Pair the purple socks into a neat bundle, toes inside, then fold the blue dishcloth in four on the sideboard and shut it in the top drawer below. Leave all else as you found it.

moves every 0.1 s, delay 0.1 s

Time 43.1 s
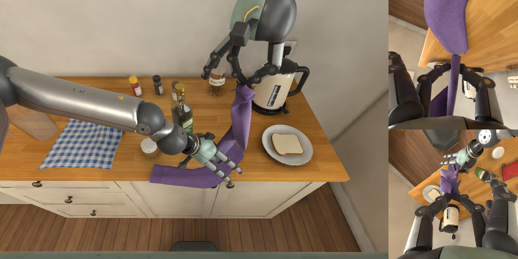C553 R526555323500600500412500548000t500488646i523578645m500504647r477578645e585479272 L521634329560574530455500589010t500517645i523400632m500489647r477401632e408551316 E500552

Lt500495500m500506500
Lt500495500m500506500
Lt500495500m500506499
Lt500494500
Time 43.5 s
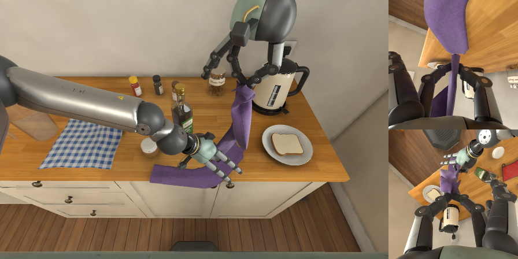C553 R526555323500600500412500548000t500488646i523578645m500504647r477578645e585479272 L521634329560574530455500589001t500513645i523400632m500494648r477401632e408551316 E500552

Lt500492497i500498498m500513494r500497498
Lt500486493i500501501m500523488r500501500
Lt500481490i500505504m500531482r500504503
Li500507505m500530482r500506505
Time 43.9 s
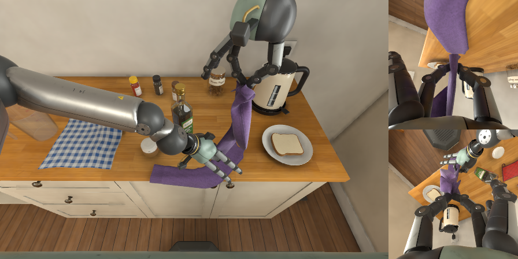C553 R526555323500600500412500548000t500488646i523578645m500504647r477578645e585479272 L521634329560574530455500589000t500511646i523401632m500495648r477400632e408551316 E500552

Li500507505r500506505
Li500507505r500507505
Li500507504r500506504
Li500507504r500505503
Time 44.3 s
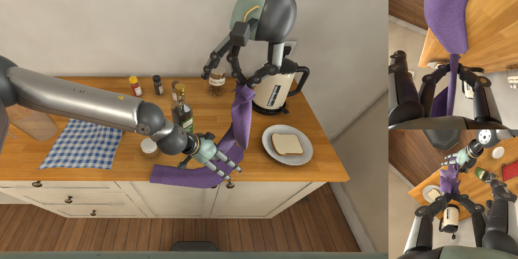C553 R526555323500600500412500548000t500488646i523578645m500504647r477578645e585479272 L521634329560574530455500589000t500511646i523410639m500495648r477409638e408551316 E500552

Li500505503r500506503
Li500506503r500506503
Lr500506503
Lr500506503
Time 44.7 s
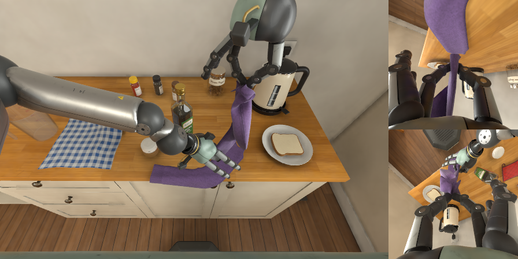C553 R526555323500600500412500548000t500488646i523578645m500504647r477578645e585479272 L521634329560574530455500589000t500511646i523417643m500495648r477416642e408551316 E500552

Li500503501r500506503
Li500503501
hold
hold
hold
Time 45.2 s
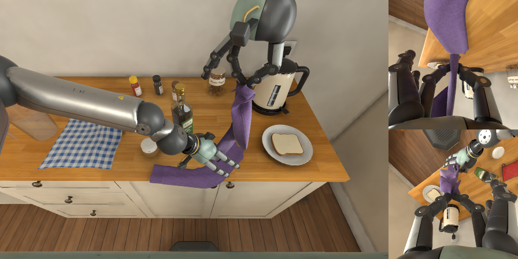C553 R526555323500600500412500548000t500488646i523578645m500504647r477578645e585479272 L521634329560574530455500589000t500511646i523422645m500495648r477422645e408551316 E500552

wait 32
R503504498500495500500 L498496497499501502500
R506508498500490500500 L494494495498501505500
R509511497500486500500 L492492494497501507500
R511513497500483500500 L490491493496501508500
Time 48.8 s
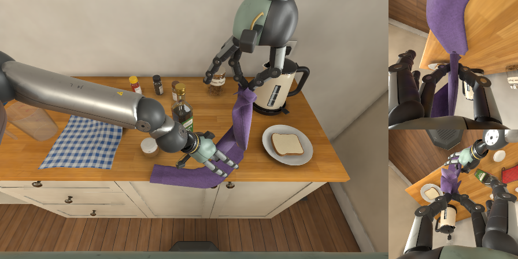C553 R527557322500600500409500542000t500488646i523578645m500504647r477578645e586480273 L520632328557577529455500589000t500511646i523422645m500495648r477422645e409548316 E500552

R511514497500482500500 L489491493495501508500e507477500
R510514497500482500500 L489491493495501508500
R510514497500482500500 L489491493496502509500
R510513497500483500500 L490491493496502509500
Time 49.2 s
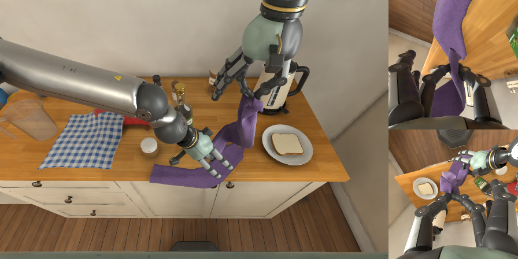C553 R531563322500600500401500516000t500488646i523578645m500504647r477578645e591482273 L515629325548585522457501590000t500511646i523422645m500495648r477422645e411539316 E500552

R510514497500482500500e512509507 L490490493496501508500
R510513497500482500500e512510508 L490491493496501508500
R510513497500482500500e509507504 L490491493496502508500
R510514497500482500500 L490491493495502508500
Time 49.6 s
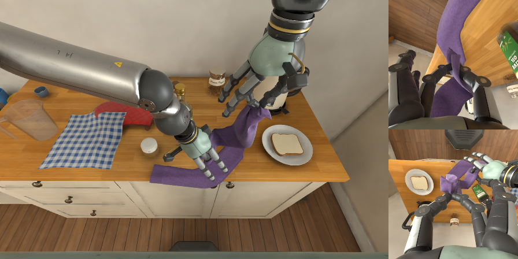C553 R536570321500600500401500486000t500488646i523578645m500504647r477578645e596485274 L509625322537592515459501591000t500511646i523422645m500495648r477422645e414531315 E500552

R509514497501482500500 L490492492495501508500
R508514497501482500500e509509506 L489492492496501507500
R508514497500483500500e510513509 L489492492496502507500
R508515497500482500500e509512508 L488493491495502507500
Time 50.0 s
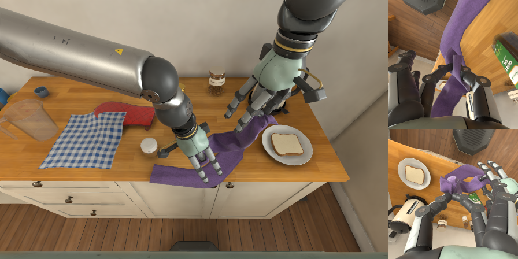C553 R540577320500600500409500459000t500488646i523578645m500504647r477578645e600488275 L505622319527596509461503592000t500511646i523422645m500495648r477422645e417526315 E500552

R507515497500482500500 L488494491494502506500
R506515497500482500500 L488494490495502506500
R506516496500482499500 L487495489495502505500
R505516496501482500500 L487495489495501505500
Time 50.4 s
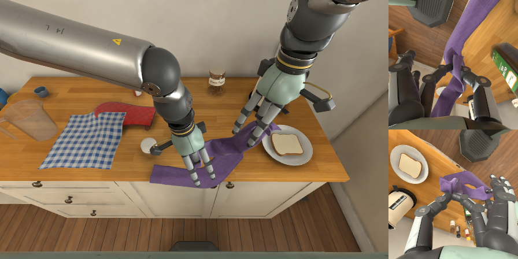C553 R544584319500600500423499436000t500488646i523578645m500504647r477578645e604492277 L499620315518598500464506593000t500511646i523422645m500495648r477422645e418522313 E500552

R504515496501483500500 L487495489494501504500
R504516497500483500500 L488496488494502504500
R503516497500482500500 L487497488494502504500
R503517496500481500500e505514510 L487498488494502503500
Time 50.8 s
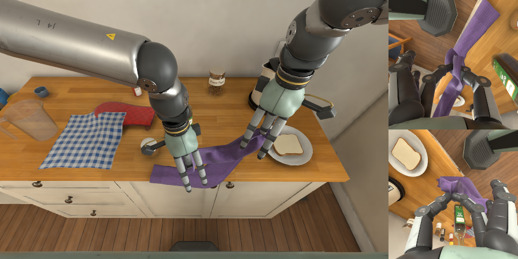C553 R546591319500600500443500418000t500488646i523578645m500504647r477578645e606495279 L494618311511599492465512593000t500511646i523422645m500495648r477422645e417521313 E500552

R502516496500482500500e505514510 L487498488494502502500
R501516496500482500500 L486498487494502502500
R501516496501483500500 L486499487494501502500
R501517496501483500500 L486499486494501502500
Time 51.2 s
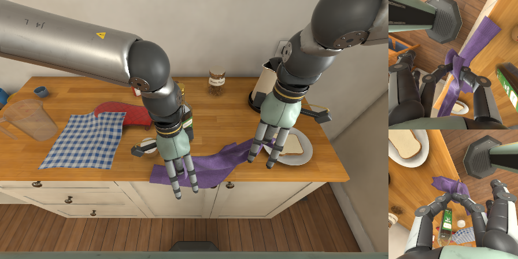C553 R547598317500600500465499406000t500488646i523578645m500504647r477578645e608500282 L489617306508598484467518593000t500511646i523422645m500495648r477422645e413520311 E500552

R501516496500482500500e502511510 L487499486494502502500
R501517496500482500500e504516512 L486499487493502502500
R502517497500482500500e503515510 L486499487493502502500
R502517496500482500500 L487499487494502502500
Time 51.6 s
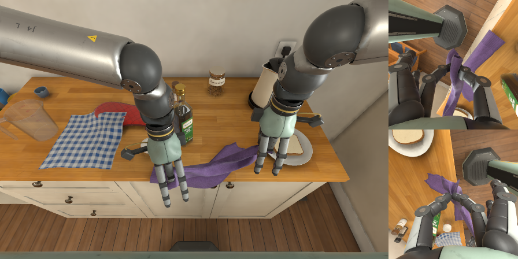C553 R548607316500600500494500400000t500488646i523578645m500504647r477578645e609505285 L482617300504596473469527591000t500511646i523422645m500495648r477422645e410521311 E500552

R501516496501482500500 L487499487494502502500
R501517496501482500500e501513509 L486499486494502502500e495499497
R501514496500485500500e504517509 L488499487494501502500
R501511497500489500500e504514507 L491499490495501502500
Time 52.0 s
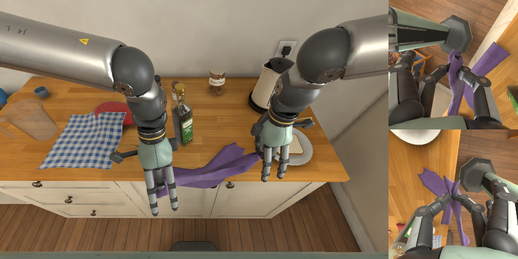C553 R548613315500600500519500402000t500488646i523578645m500504647r477578645e610510288 L477617295501594465471533590000t500511646i523422645m500495648r477422645e407522309 E500552

R500507498500493500500 L495499494
L498499498
L499499499
hold
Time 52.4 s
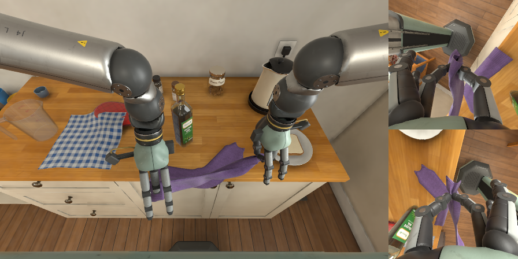C553 R549617315500600500530500404000t500488646i523578645m500504647r477578645e611514290 L474617292499592461471537588000t500511646i523422645m500495648r477422645e406522309 E500552

hold
R500499499
hold
hold
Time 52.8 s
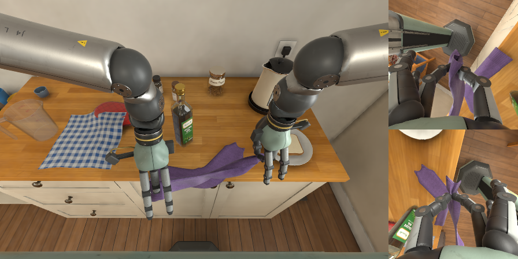C553 R549617315500600500529500404000t500488646i523578645m500504647r477578645e611513290 L474617293499592461471537588000t500511646i523422645m500495648r477422645e406522309 E500552

hold
hold
hold
hold
R499508496499500500500 L501509497499500499500
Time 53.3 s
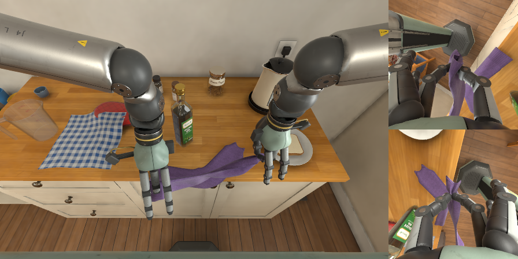C553 R549617315500600500529500404000t500488646i523578645m500504647r477578645e611513290 L475617293499592461471537588000t500511646i523422645m500495648r477422645e406522309 E500552

R499519493498500500500 L503519496
R498527493497500500500 L504527497499500500500
R496530496497500500500 L503530500
R494529506498500499500 L499529507504500500500
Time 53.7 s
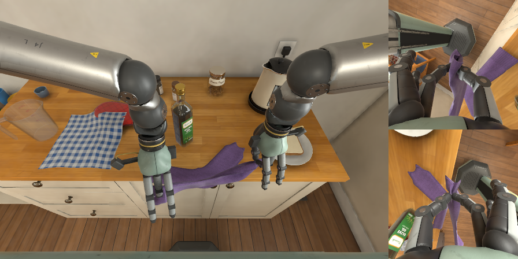C552 R548624313500600497529497404000t500488646i523578645m500504647r477578645e610518294 L476624292500592460471538588000t500511646i523422645m500495648r477422645e408527312 E500552

R493526515 L495526515510500499500
R491523521e481512518 L492522520513500499500e497504500
R491520524500500499500e483516517 L490519522513500499500e496502499
R493516524e488522515 L491516522511500499500e494504499
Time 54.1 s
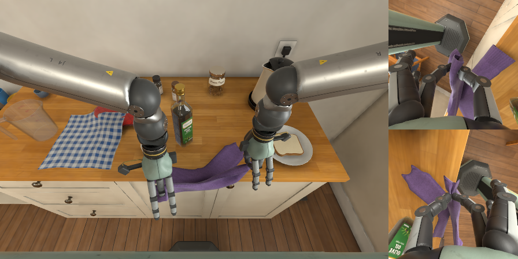C553 R545636319501600494529494405000t500488646i523578645m500504647r477578645e604524301 L474636298500595470471528591000t500511646i523422645m500495648r477422645e409532313 E500552

R494515521 L492515521508500499500e494505499
R495514520499500499500 L493514519506500499500
R495512519498500499500 L493512517505500499500
R494511519498500499500 L492512517504499499500
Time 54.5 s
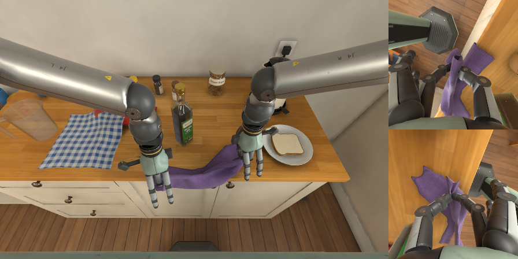C553 R543643329502600493529492405000t500488646i523578645m500504647r477578645e598531307 L471643308502598482471517594000t500511646i523422645m500495648r477422645e407534313 E500552

R494512518498500499500 L493512517503499499500
R495511517 L494511516502500499500
R497510514499500500500 L494510514502500499500
R498505508 L497505508
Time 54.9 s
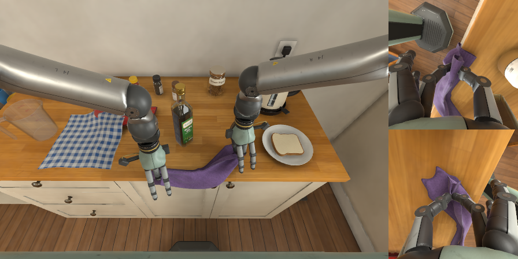C553 R541648336503599489529489405000t500488646i523578645m500504647r477578645e591535312 L469648315503599486471514595000t500511646i523422645m500495648r477422645e405537313 E500552

hold
R500499499
L500499498
hold
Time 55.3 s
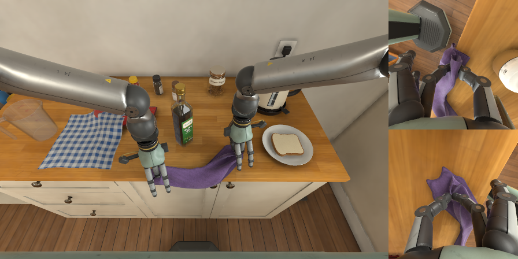C553 R540650339503599489529488405000t500488646i523578645m500504647r477578645e589537313 L467650318504599488471513595000t500511646i523422645m500495648r477422645e405538312 E500552

hold
hold
hold
hold
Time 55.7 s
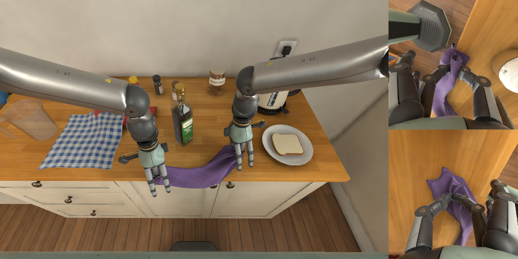C553 R540650339503599489529488405000t500488646i523578645m500504647r477578645e589537313 L467650318504599488471513595000t500511646i523422645m500495648r477422645e404538313 E500552

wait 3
Rt500519491i500501499m500475486r500501499 Lt500482491i500499500m500528483
Rt500510494i500509495m500487492r500509495 Lt500491495i500492496m500515490r500492496
Rt500496498i500519489m500507498r500519489 Lt500505498i500486492m500495497r500483490
Rt500489499i500518489m500518500r500518489 Lt500513500i500480487m500484499r500481488
Rt500487500i500513491m500520501r500513491 Lt500515500m500482499r500484489
Ri500509493m500515501r500509493 Lt500512501i500488491r500489492
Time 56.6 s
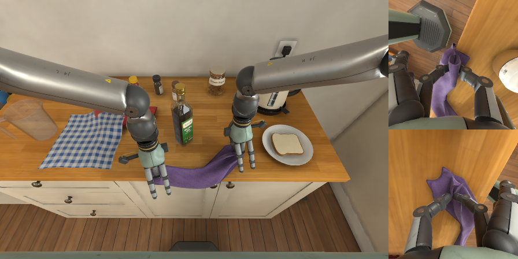C553 R540650339503599489529488405006t500485644i523593637m500509645r477593637e589537313 L467650318504599488471513595005t500514644i523409638m500491646r477408637e404538313 E500552

R500499499499500499500t500495500m500506500 Lt500505500m500494500
Ri500504496m500501500r500504496
R500497499500500500500t500498500m500502500 L500497499t500501500m500499500
R500488499t500494500i500501499m500505500r500501499 L500488499
